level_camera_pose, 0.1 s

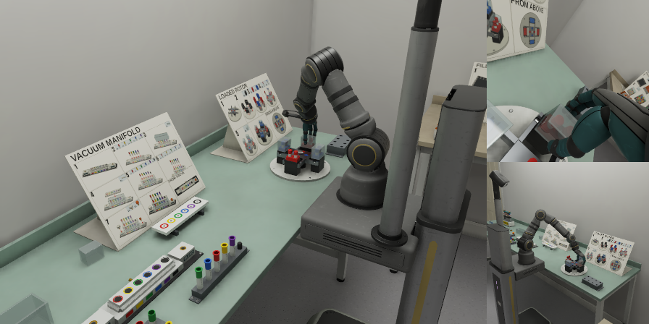R 252 626 1505, -3 100 1, 52 0 85, 45, tips 13 10 104, 20 68 106, 5 68 105. Base. Camera 1523, -1 43 90, 100 1 0
R563657626497600501552500585045t500500500i500500500m500500500 B500500500

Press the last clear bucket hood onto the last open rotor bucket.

R563654626497600501552500585046t500499500i500501500m500501500
